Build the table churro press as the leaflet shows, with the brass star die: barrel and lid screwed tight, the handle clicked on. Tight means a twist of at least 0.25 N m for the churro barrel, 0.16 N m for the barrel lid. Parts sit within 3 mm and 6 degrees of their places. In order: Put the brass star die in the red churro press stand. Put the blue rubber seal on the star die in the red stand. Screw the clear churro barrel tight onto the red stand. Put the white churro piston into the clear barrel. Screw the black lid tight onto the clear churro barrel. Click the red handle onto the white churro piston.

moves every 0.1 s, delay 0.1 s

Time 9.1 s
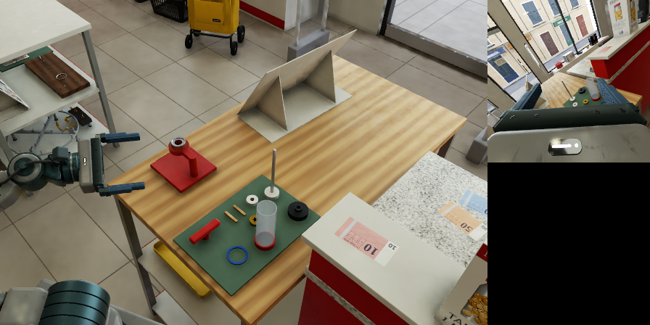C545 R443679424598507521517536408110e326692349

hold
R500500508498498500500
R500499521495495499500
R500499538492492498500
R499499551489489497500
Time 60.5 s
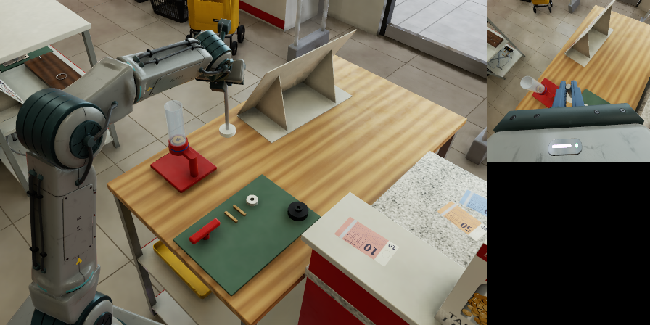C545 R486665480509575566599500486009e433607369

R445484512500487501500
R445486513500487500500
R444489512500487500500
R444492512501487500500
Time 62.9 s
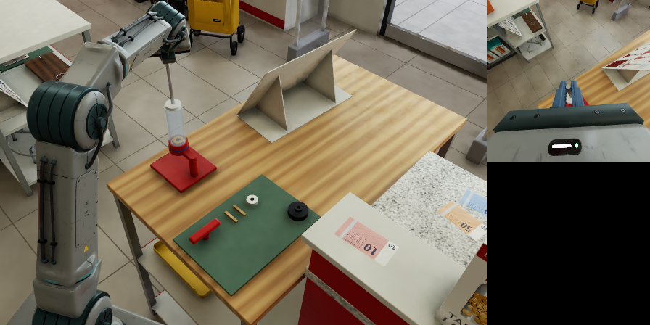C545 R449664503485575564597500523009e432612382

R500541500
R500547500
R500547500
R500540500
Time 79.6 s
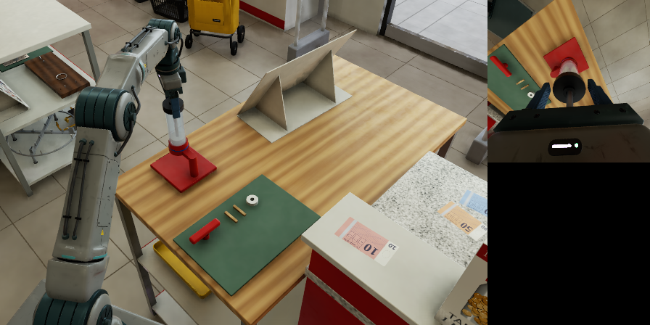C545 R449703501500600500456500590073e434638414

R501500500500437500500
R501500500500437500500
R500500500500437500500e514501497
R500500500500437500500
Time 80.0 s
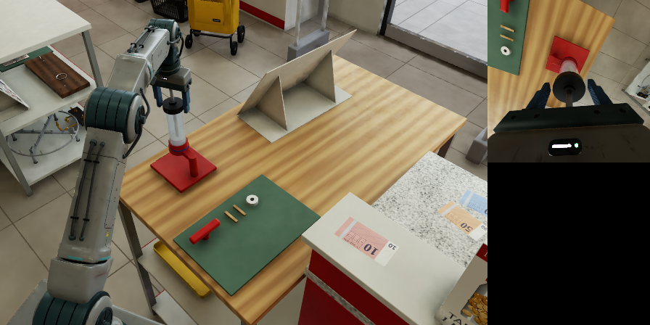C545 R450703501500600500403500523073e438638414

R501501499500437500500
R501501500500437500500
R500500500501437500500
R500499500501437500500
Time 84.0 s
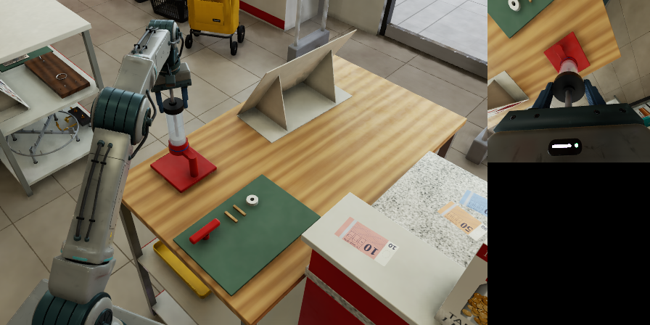C545 R450704501500600500402500482058e440638413

R499499499500562501500
R499499499500563501500e493499501
R499499499500563501500
R499499499500563501500
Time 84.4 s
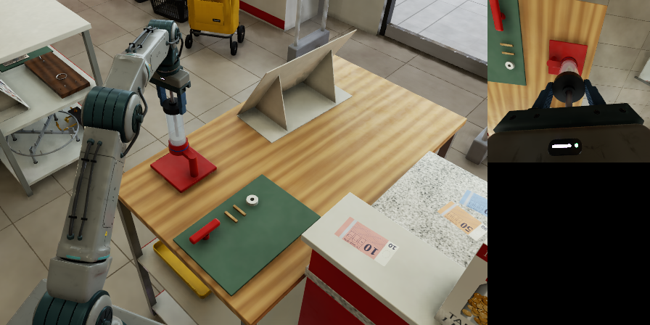C545 R450704501500600500423501564058e436638414

R499499500501562501500
R499499500501562501500
R500499500501563501500
R500499500501563501500
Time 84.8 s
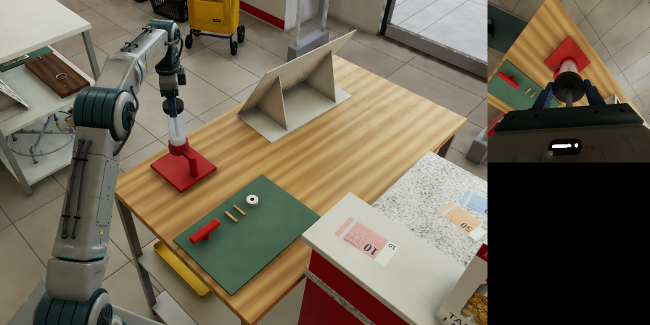C545 R450704501500600499500501600058e432638415

R500499500501563501500
R500499500501562500500
R500499500501562500500
R500499500501561500500
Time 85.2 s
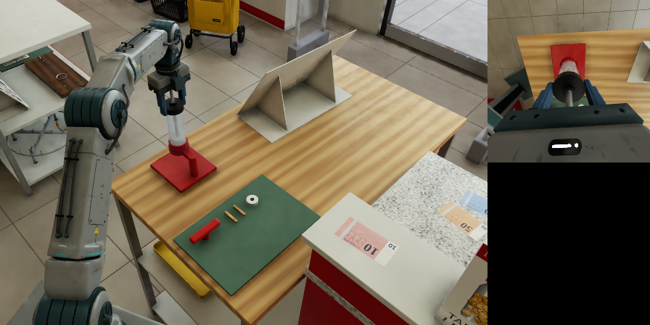C545 R450704501500600499577501564058e428638416

R500499500500553500500
R500499500500542500500
R500499500500530500500
R500499500500520500500
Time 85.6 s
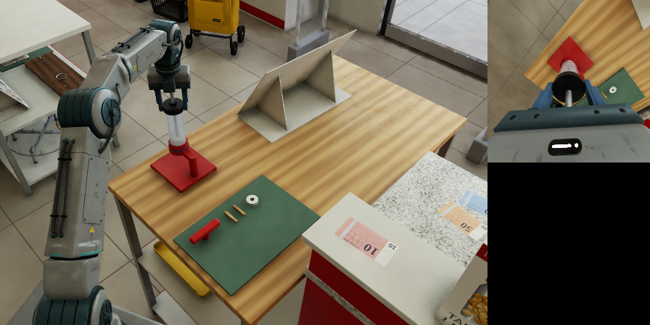C545 R450704501500600500600500501058e425639417

R500499500500511500500
hold
hold
R500499500500500500516
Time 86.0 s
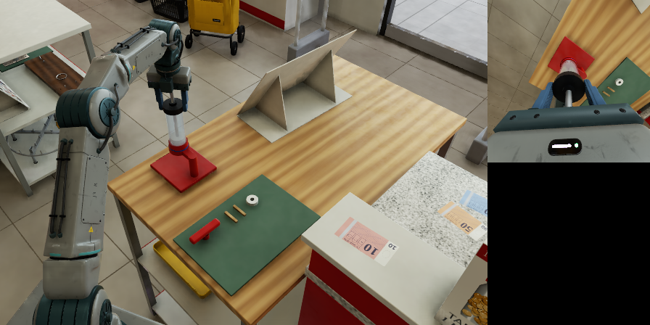C545 R450704501500600500599500488058e424640417

hold
hold
hold
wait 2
R500488499
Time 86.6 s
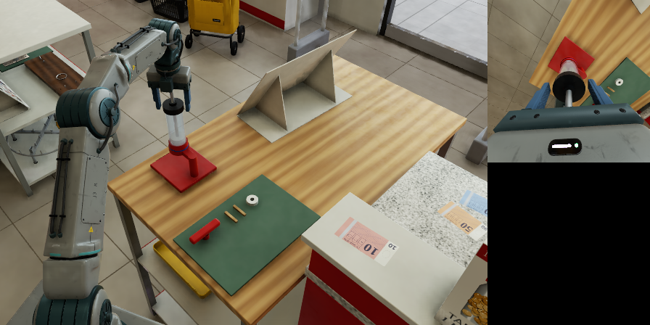C545 R450704501500600500599500488074e424640417

R501476497501500500500
R505467486502495498500
R508468472503490497464
R511477459504488499500
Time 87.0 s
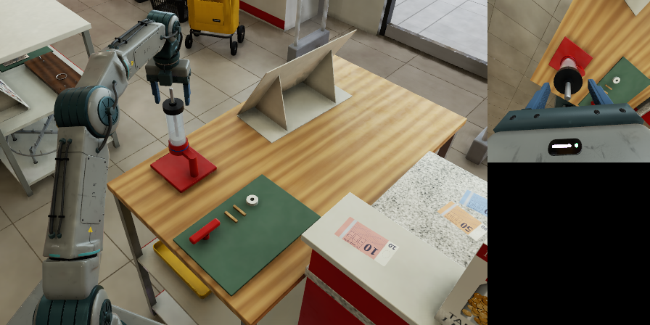C545 R450696499501600501599500490074e424636414

R514488451504490501500
R515499448503492503500
R514505448502494504500
R513510448503497505500
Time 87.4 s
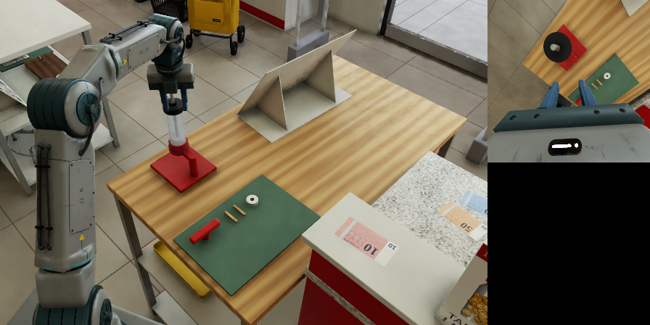C545 R455690481500600507600500504038e423619396

R513514449504500505500
R513519451505504503500
R513523454506507502500
R512528457507511500500
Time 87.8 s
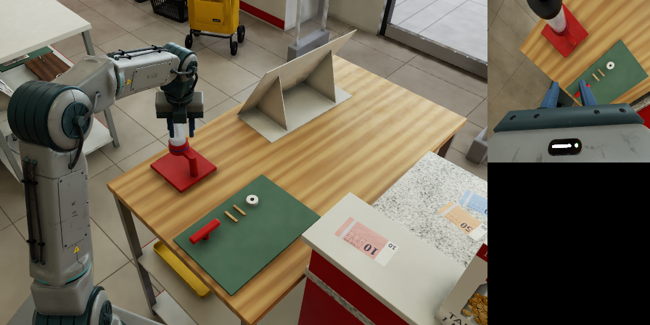C545 R460696460494599512600506505038e426610379

R513532460509514498500
R513537464510518496500
R513541468511521494500
R511545473509523495500
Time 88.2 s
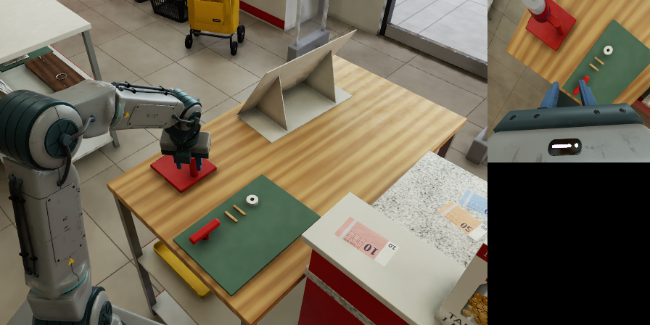C545 R465709444499597525599504487038e426606365

R509547477508524495500
R508546483507524496500
R507544487507523495500
R508543490507522494500
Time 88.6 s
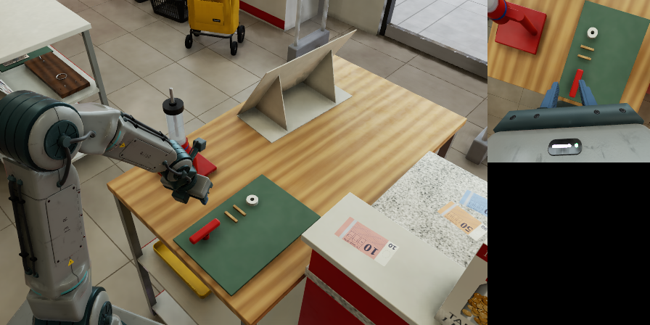C545 R469727434516593534590501456038e427606367

R507543492508521494500
R505537495507518494500
R502527499506512495500
R500516501504507497500e518512517
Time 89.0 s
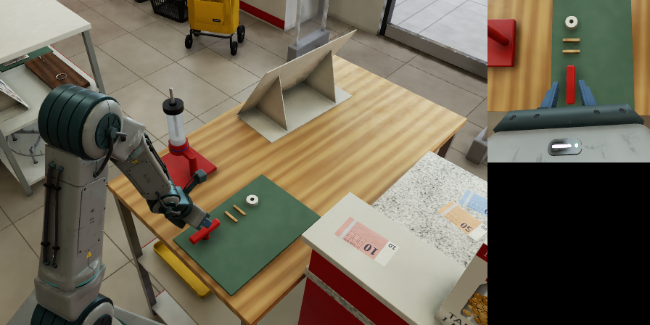C545 R472744430533587536573500432038e439612378

R500507500e512506506
Re505502501
hold
hold
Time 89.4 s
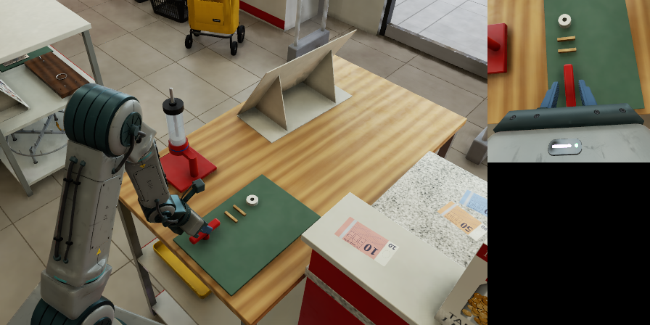C545 R472748430538585537569501427038e444615382

R502507501e509506505
R503514502500500499500e519511509
R503518502e525515512
R502517502e525515511
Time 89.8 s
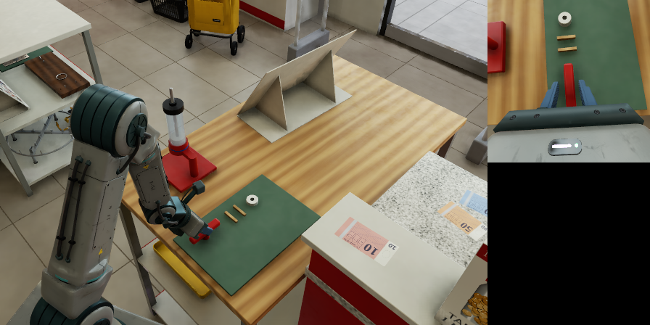C545 R472751431538585537569500427038e447617384

R502514501e519513509
R502511501e512510507
Re505505504
hold
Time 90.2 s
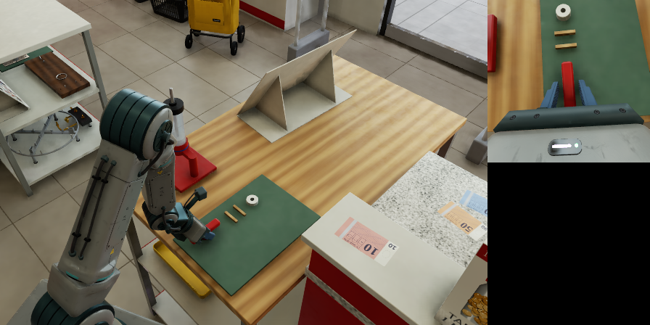C545 R473757431539585537569500427038e455622388

R500500500
R500500500499500500462
hold
hold
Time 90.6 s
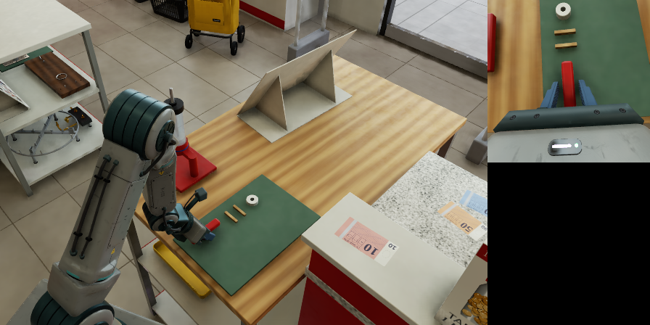C545 R473757431539585536569500427027e455622389

R500500500
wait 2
R500488500
R500475501
R500460504
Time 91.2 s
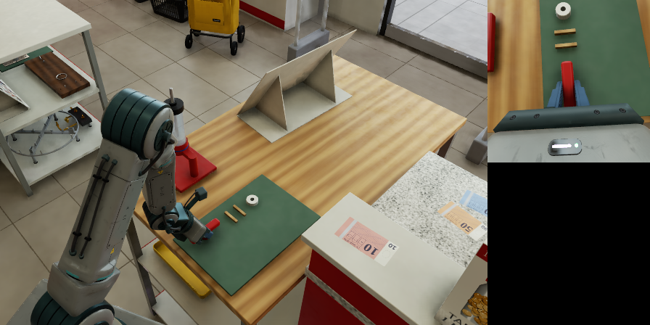C545 R473756431539585536569499427021e454621388

R499453508
R499454514
R498460517
R499465521
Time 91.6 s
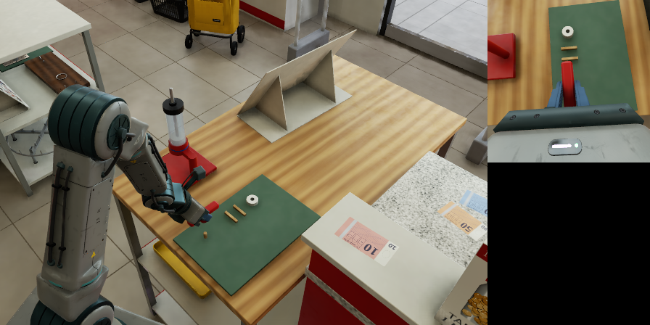C545 R473739434539585536569499427021e439610376

R498467524e486493485
R498468525e498496486
R498467527500500500500e502497489
R497464532
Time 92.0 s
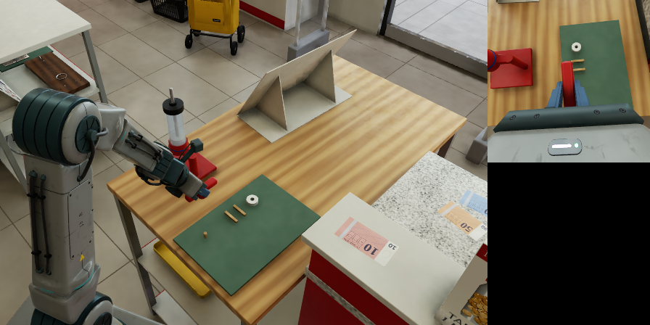C545 R472725444539585536569499427021e432607369

R494462537
R494463539
R493463540
R492463540
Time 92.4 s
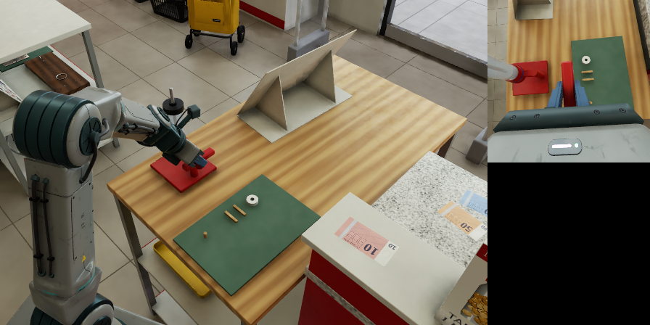C545 R471711458539585536569499427021e433607369

R489463540
R487464539
R485463537
R482462535
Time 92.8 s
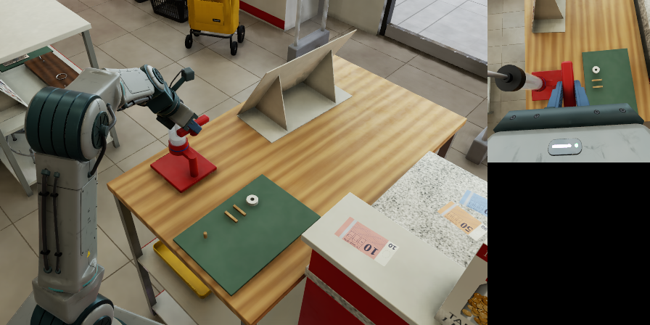C545 R467696474539585536569499427021e435609374

R479464531
R477468526
R478477519
R482488513
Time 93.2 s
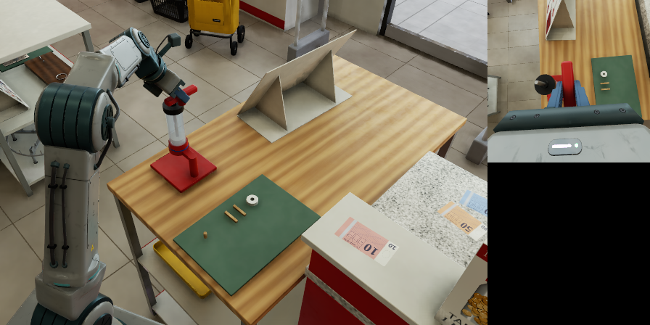C545 R459681487539585536569499428021e434611380

R489497507
R495500503
hold
hold
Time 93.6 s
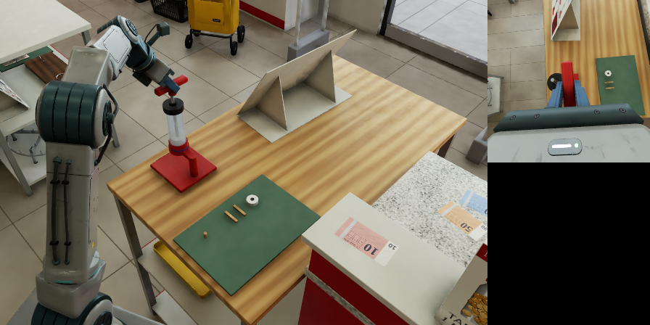C545 R453678491539585536569499427021e433613383

hold
hold
R498500511
R495501521
R494503527
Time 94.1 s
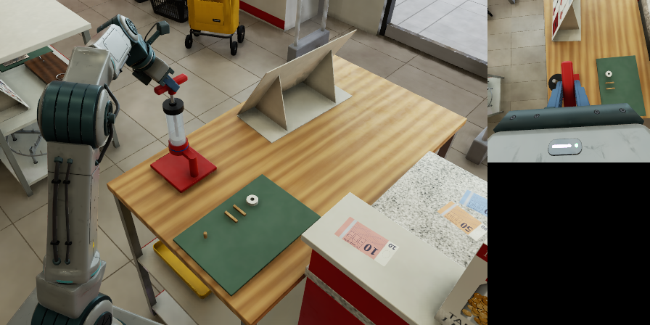C545 R453678493539585536569499427021e433613384

R494504524
R496504516501500501500
R498507508
R500509503
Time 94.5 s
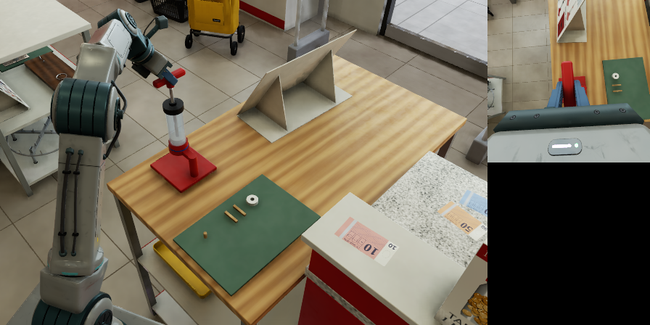C545 R451680502538585536569500427021e434618393

R500509500
R500510500
R500511500
R500510500
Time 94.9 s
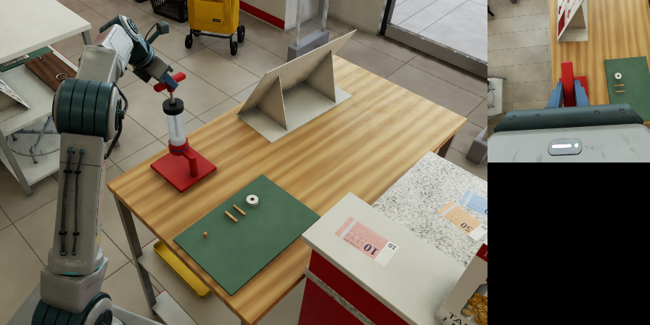C545 R451684502538585536569500428021e434619394

R500508500
R500505500
hold
hold
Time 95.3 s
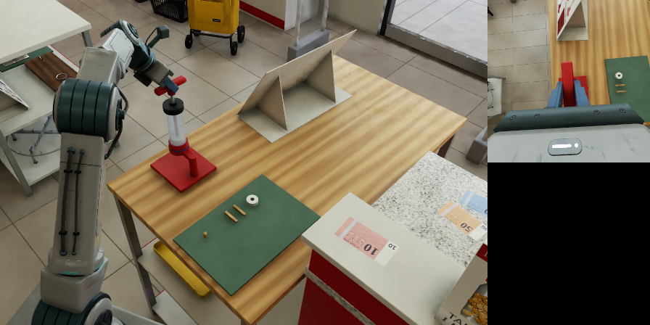C545 R451686502538585536569500427021e434619394

hold
R500498500
R500494500
hold
R500496500
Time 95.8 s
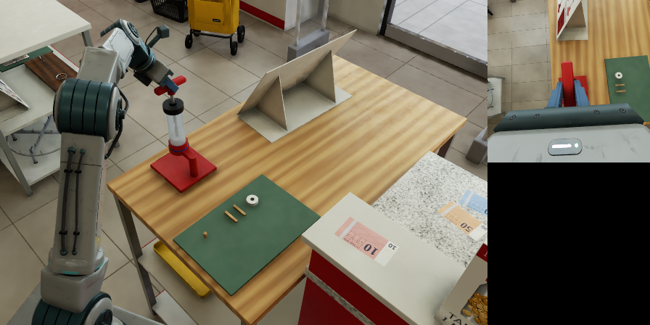C545 R451686502538585536569500427021e434619394

hold
hold
hold
R500503500
R500506500500500500532
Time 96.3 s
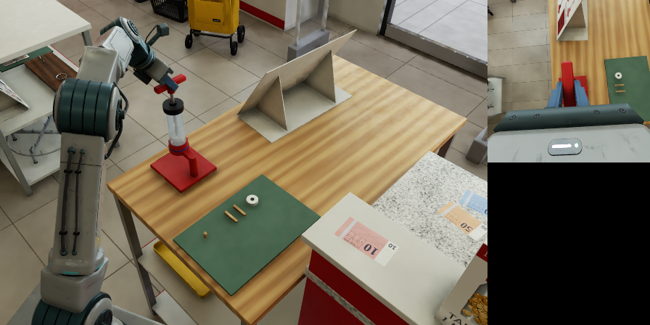C545 R451685502538585536569500427021e434619394

hold
hold
hold
R501498500
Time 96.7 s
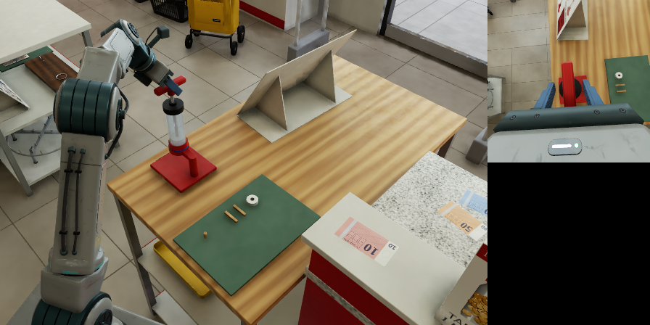C545 R451686502538585536569500427053e434619395

R500488499
R500474497
R498460488
R497452479
